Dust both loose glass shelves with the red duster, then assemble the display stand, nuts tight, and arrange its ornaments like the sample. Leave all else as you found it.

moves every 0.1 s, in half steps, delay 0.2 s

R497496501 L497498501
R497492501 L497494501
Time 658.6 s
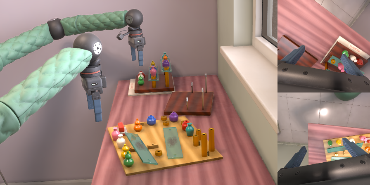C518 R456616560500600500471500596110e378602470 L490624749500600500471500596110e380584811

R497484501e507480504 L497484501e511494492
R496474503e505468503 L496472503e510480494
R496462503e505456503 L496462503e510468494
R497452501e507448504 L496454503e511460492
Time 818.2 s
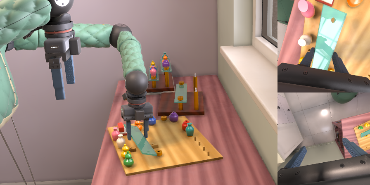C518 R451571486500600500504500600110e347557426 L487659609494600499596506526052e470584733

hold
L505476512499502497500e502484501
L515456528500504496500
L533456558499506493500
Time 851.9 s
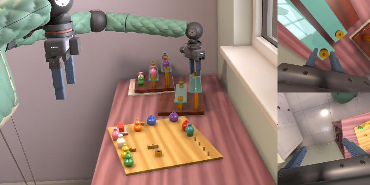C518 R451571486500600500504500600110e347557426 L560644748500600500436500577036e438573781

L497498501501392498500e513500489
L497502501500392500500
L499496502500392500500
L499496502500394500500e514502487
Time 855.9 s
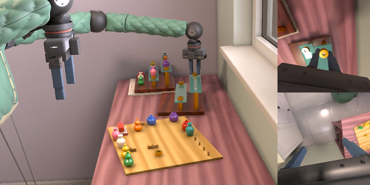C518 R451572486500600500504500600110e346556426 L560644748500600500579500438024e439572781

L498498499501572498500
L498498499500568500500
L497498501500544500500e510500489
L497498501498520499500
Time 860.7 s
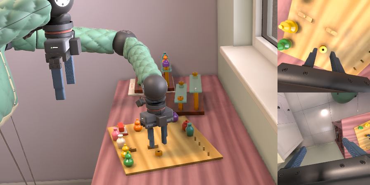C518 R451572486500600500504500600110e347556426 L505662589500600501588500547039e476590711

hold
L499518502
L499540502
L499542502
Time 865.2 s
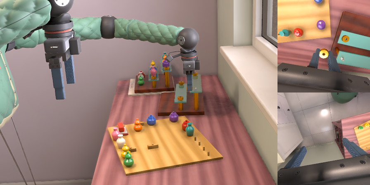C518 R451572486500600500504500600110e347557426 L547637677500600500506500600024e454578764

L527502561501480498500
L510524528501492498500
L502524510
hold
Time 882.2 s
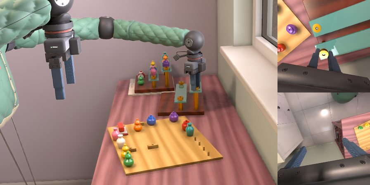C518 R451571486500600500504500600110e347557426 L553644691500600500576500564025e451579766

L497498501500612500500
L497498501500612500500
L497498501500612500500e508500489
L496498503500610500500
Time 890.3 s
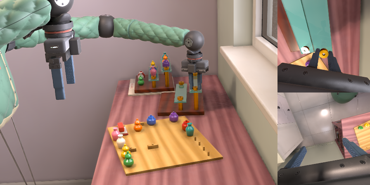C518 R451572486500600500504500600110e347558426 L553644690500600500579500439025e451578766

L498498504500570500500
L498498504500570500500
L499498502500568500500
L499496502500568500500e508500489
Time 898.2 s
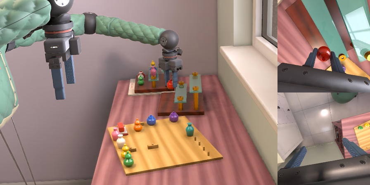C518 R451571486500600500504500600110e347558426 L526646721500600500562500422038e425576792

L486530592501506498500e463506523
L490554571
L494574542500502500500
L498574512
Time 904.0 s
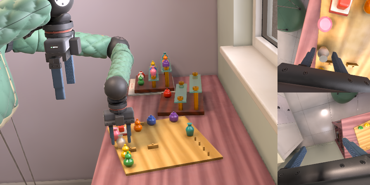C518 R451572486500600500504500600110e347557426 L471667610500600500599500512050e466601736

L499498502500500500479
hold
hold
hold
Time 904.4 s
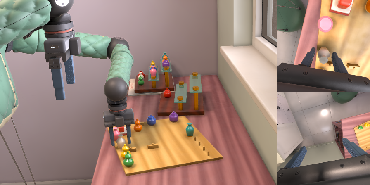C518 R451572486500600500504500600110e347557426 L471667610500600500599500512036e466601736

hold
hold
L496486503
L496466503
L499450502
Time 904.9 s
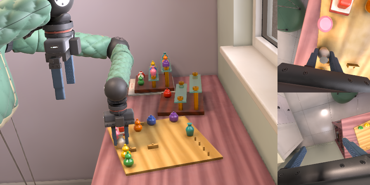C518 R451572486500600500504500600110e347557426 L471666610500600500599500512033e466601736

L499442502
L497454501
L497476501
hold
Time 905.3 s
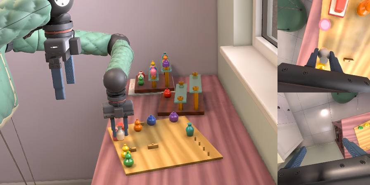C518 R451572486500600500504500600110e347557426 L471656610500600500599500512033e467596736

hold
hold
L501470507500494500500e504484502
L504446518500486500500e502472510
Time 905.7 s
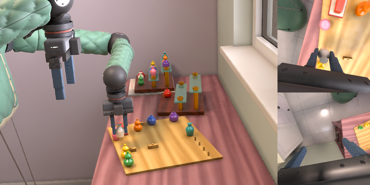C518 R451572486500600500504500600110e347557426 L471656610500600500599500512033e467596736

L520448549500478500500e488472541
L533472580500474500500e470484566
L541490598499472502500e457492582
L543500604500474500500e453496581
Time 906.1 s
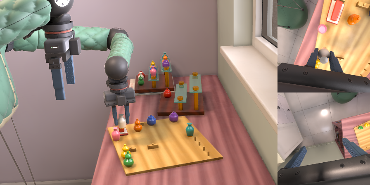C518 R451572485500600500504500600110e347557426 L475647619500600500596500527033e463590745

L543508604500474500500e451498576
L545506600500476500500e452496570
L544506602501476498500e450492569
L545506605501474498500
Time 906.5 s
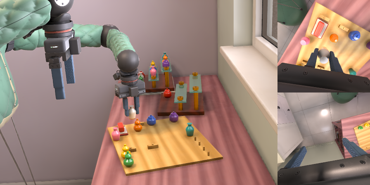C518 R451572486500600500504500600110e347557426 L486649644500600500588500547033e452589763

L544506602500474500500
L543506604500476500500
L545506605500476500500
L544504602500476500500e458490541
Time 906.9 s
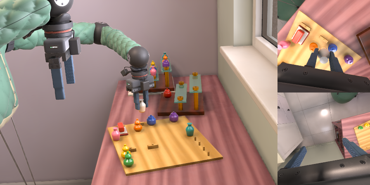C518 R451571486500600500504500600110e347557426 L495650663500600500579500561033e440587777

L545506605501474498500e460486538
L542506601501474498500
L543506604500474500500
L544506602500476500500
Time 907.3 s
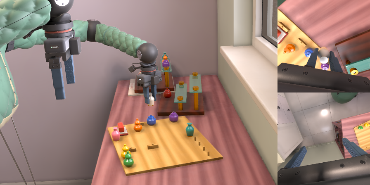C518 R451572486500600500504500600110e347557426 L505652685500600500566500575033e430585787

L546506606501476498500
L545506605501476498500e477494517
L545506605500474500500e482496513
L543508599500476500500e485496510
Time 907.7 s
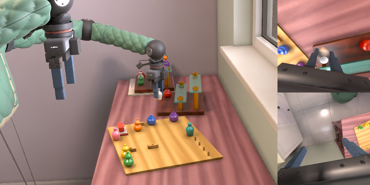C518 R451572486500600500504500600110e347557426 L515654707500600500552500585033e422584793

L531528575501482498500
L518546548501488498500
L508542520
L502528505
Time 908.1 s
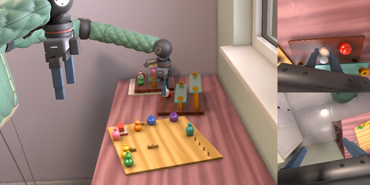C518 R451571486500600500504500600110e347557426 L522660723500600500540500592033e419585795

L497514501
L497502501
hold
hold
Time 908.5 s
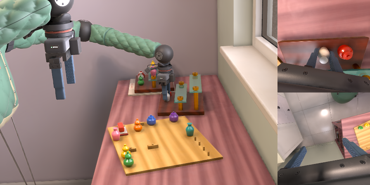C518 R451571486500600500504500600110e347557426 L522664724500600500539500592033e419586795

L497498501500500500512
hold
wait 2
L499494502
L499470502
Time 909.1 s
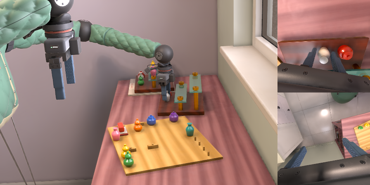C518 R451572486500600500504500600110e347557426 L522664724500600500539500592045e419586795

L498446499
L496428487
L489430469500498500500
L481452438e526488484
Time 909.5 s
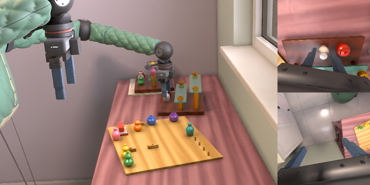C518 R451571486500600500504500600110e347557426 L522657723500600500539500592045e419584795

L472482411500496500503
L471498397
L470500394499498502500
L469498396499498502500e551514459
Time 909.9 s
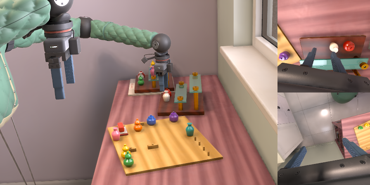C518 R451571486500600500504500600110e347557426 L518649709500600500537500593045e424583792

L466496396500496500500e552510457
L467496399e550512456
L466498396e554516449
L470498398500498500500e556514446
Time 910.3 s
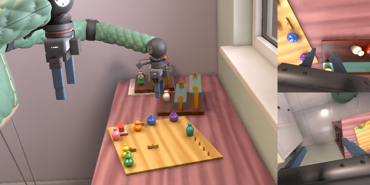C518 R451572486499600500504500600110e347557426 L511649686500600500535499594048e434585783

L470498398500496500500
L469498396
L468498397497498501503
L468498397497498501500e554516431
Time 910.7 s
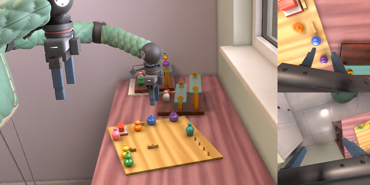C518 R451572486499600500504500600110e347557426 L505649663500600501533499594048e445588772

L469496400498496499500e555512425
L470496398e553516420
L468498397500498500500e553516417
L468498397500498500500
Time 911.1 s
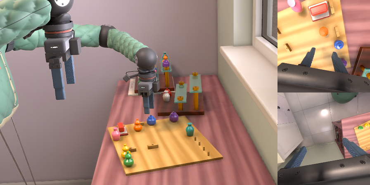C518 R451572486500600500504500600110e347557426 L498649641500600500531500595051e456591757

L470498398500496500500
L468496397
L468496397498498499500e541514404
L468498397498498499500e538512402
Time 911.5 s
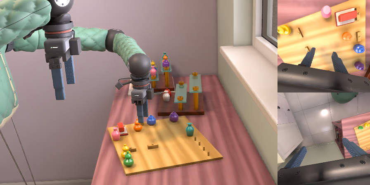C518 R451572485500600500504500600110e347557426 L492649618500600501529499596051e466594739

L468498397e534512400
L468498397499496502500e530516396
L470496398500496500503e526514394
L468498397498498499500e522512394
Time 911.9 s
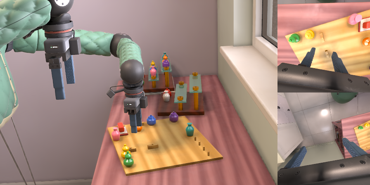C518 R451572486500600500504500600110e347557426 L486649596500600500528500596051e473596719

L470504407498498499500e515514402
L480518440e507518431
L490528472
L497520496
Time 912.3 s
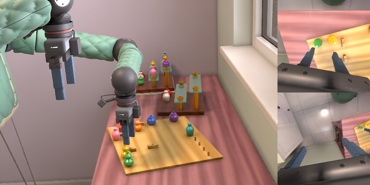C518 R451572485500600500504500600110e348557426 L479650575500600500526500597054e476598700

hold
hold
L498496499
L498500499
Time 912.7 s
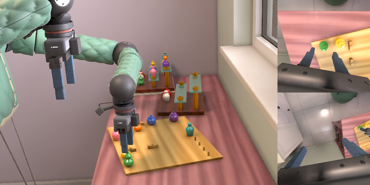C518 R451571486500600500504500600110e347557426 L479654573500600500526500597054e476600700

L497522501
L498544504
L497554505
L496550503
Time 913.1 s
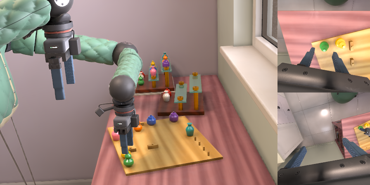C518 R451572485500600500504500600110e347557426 L479658573500600500526500597054e475603699

L497538501
L497526501
L498514504
hold
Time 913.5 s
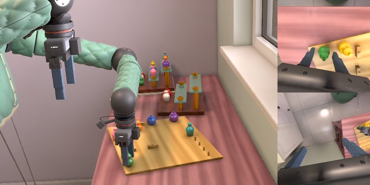C518 R451572486500600500504500600110e347557426 L479668573500600500526500597054e474608699

L499496502
L497496501500500500478
hold
L499496502
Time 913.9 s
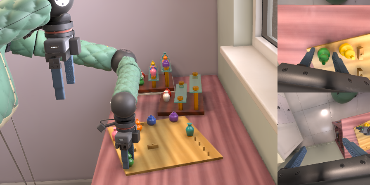C518 R451572486500600500504500600110e347557426 L479669573500600500526500597054e474608699

hold
L499494502
L499476502e506486492
L499456502
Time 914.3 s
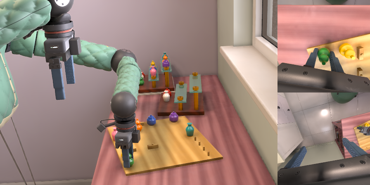C518 R451572486500600500504500600110e347557426 L479669573500600500526500597035e474608699

L497446501
L496448503
L499464502
hold
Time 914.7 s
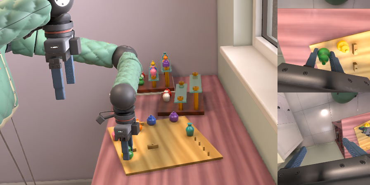C518 R451572486500600500504500600110e347557426 L479658573500600500526500597035e475603700

hold
hold
L499472506500498500500
L501446516
L512448547500498500500e501472537
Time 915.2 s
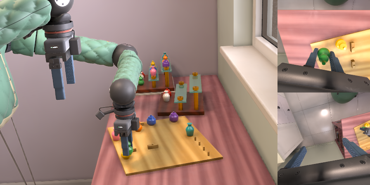C518 R451572486499600500504500600110e348557426 L479656573500600500525500597035e476601700

L521466581500498500500e493478569
L529482601500496500500e484490586
L530496606e479496588
L529500603500498500500e475496586
